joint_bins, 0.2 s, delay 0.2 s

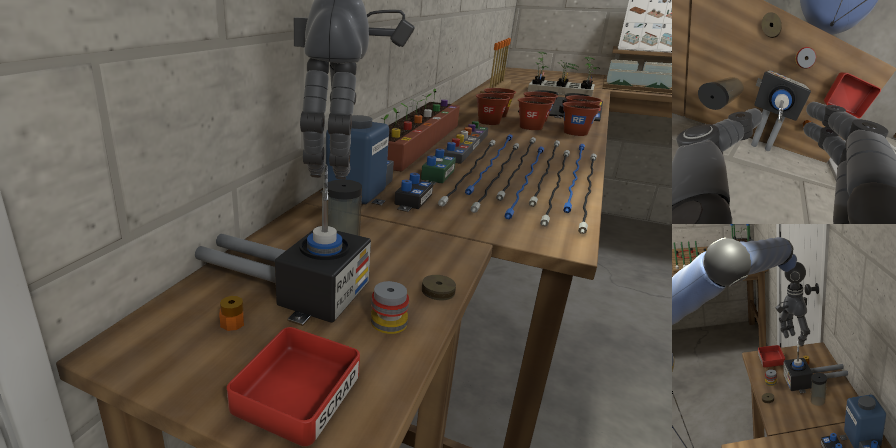R joints 130 15 -112 105 -69 33 55, 685 50 216, 2 0 -100, -57 82 -1, 57, tips 0 -41 176, 15 39 178, -15 39 178. Torso joints 516. Camera 272 492 398, 61 -67 -42, -73 -68 2

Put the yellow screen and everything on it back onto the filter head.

122 130 129 143 133 116 159 96 128 128 128 128 128 128 128 128 128 127
